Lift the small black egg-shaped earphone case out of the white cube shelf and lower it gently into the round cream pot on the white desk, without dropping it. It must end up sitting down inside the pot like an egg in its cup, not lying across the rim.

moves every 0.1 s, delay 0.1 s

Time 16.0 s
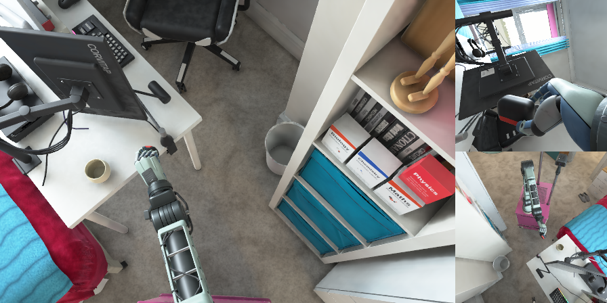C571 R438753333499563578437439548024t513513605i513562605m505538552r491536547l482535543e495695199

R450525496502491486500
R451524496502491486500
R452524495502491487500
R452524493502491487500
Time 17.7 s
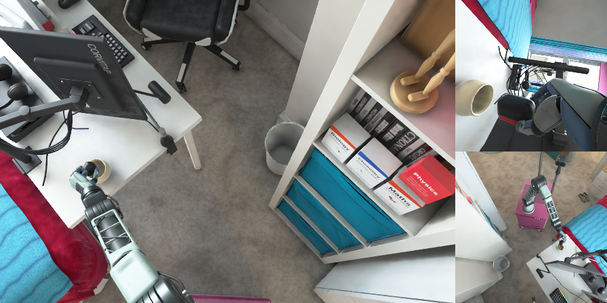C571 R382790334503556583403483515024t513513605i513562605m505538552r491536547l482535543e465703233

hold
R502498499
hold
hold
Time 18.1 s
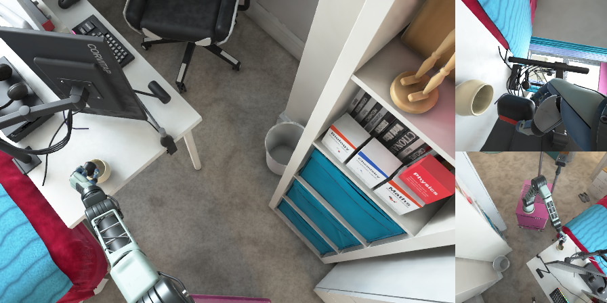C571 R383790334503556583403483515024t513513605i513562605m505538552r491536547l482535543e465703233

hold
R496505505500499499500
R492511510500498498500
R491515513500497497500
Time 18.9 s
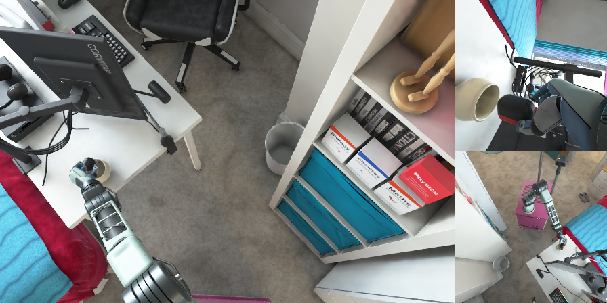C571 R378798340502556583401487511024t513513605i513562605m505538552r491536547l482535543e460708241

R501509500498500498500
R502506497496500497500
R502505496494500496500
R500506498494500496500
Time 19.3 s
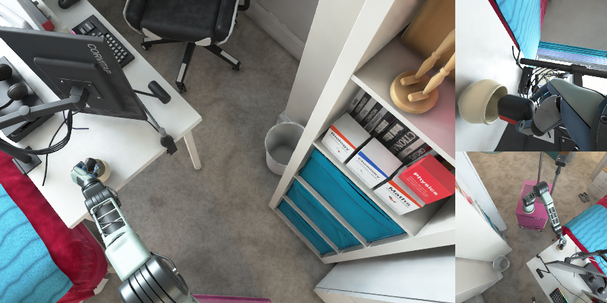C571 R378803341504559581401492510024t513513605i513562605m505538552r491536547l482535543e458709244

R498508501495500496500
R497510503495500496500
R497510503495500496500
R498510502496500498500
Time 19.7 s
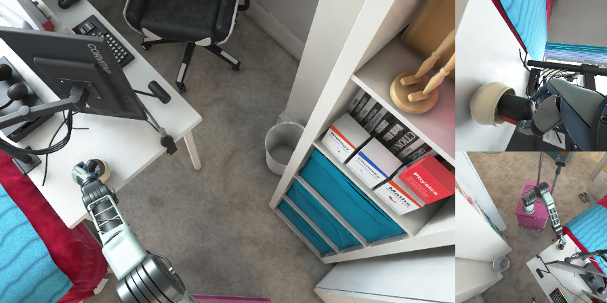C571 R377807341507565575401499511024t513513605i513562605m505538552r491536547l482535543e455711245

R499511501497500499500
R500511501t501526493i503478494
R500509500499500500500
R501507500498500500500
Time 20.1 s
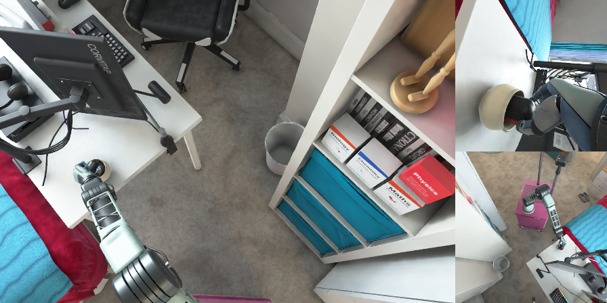C571 R376812342509569572401502511024t513513605i513562605m505538552r491536547l482535543e453713248

R501505500
R500502499
hold
hold
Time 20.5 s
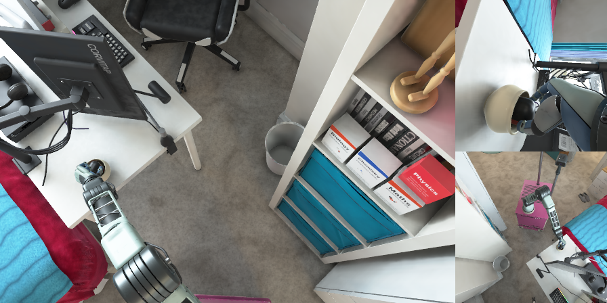C571 R376815343509570571401502511023t512514605i513562605m505538552r491536547l482535543e453714250

Rt502519496i501483496
Rt500507499i500494499
Rt500499500i500501500
Rt500498500i501502500
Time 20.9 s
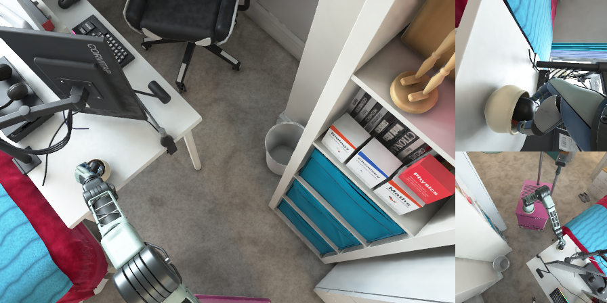C571 R376815343509570571401502511025t512513605i513563605m505538552r491536547l482535543e453714250

Rt501497500i501503500
Rt500496500i500503500
Rt501495500i500506500m500499504r500500501l500500501
Rt500497500i499504500m500499505r500498505l500498505
Rt500499500m500500505r500499504
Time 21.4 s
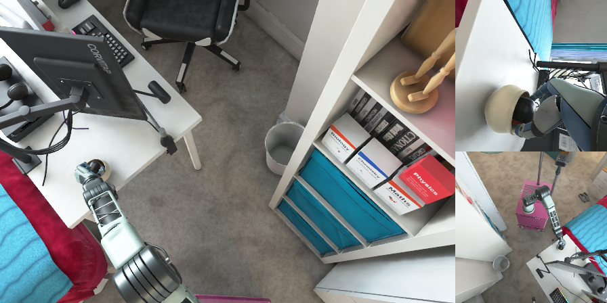C571 R376815343509570571401502511033t512507605i513570605m505537555r491536548l482535544e453714250

Rt500501500m500500505l500500502
R500498499m500500504r500500502l501500501
R499494495m500499504l501499502
R498489489l501499502
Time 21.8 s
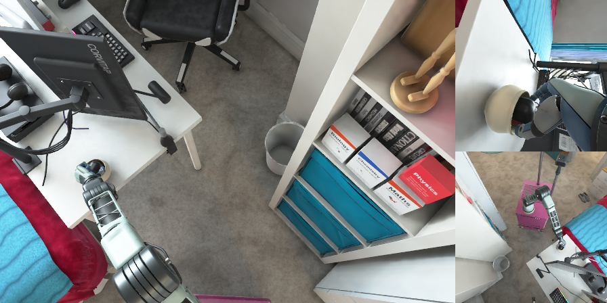C571 R376815342509570571401502511033t513508605i512570605m505537561r491534552l482533548e453714249

R498485484500500501500r500500502
R501483481l500500501
R512483476
R520484471r500500501
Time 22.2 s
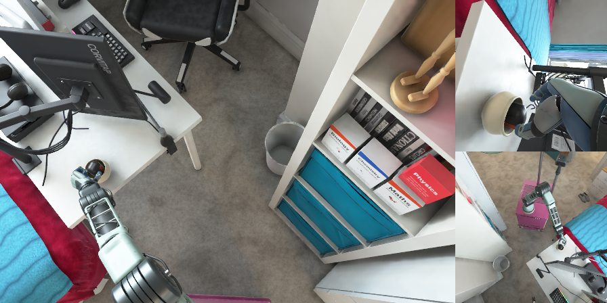C571 R377809335509570571401501511032t513508605i512570605m505536562r491534554l482532550e454710243

R523485470
R523485470
R519488476
R514492483
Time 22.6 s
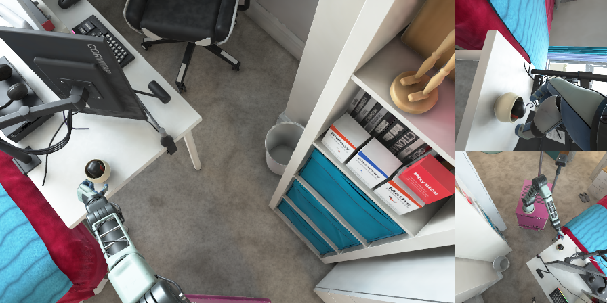C571 R386803323508570571401501511032t513508605i512570605m505536562r491534555l482532550e463703231

R507496491
hold
hold
hold
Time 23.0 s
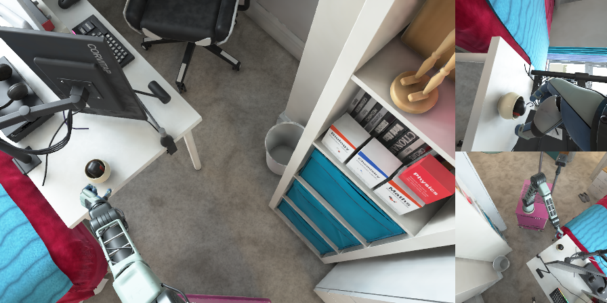C571 R389802320509570571401501511032t513508605i512570605m505536562r491534555l482532550e467701227

hold
hold
hold
hold
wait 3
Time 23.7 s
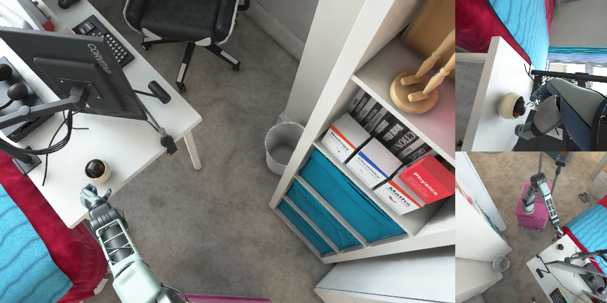C571 R389802320509570571401501511032t513508605i512570605m505536562r491534555l482532550e467701227

hold
hold
hold
hold
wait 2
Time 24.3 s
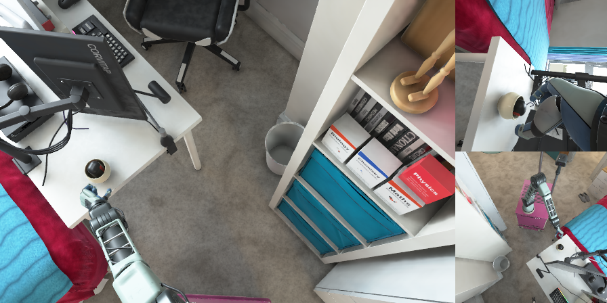C571 R389802320509570571401501511032t513508605i512570605m505536562r491534555l482532550e467701227

done
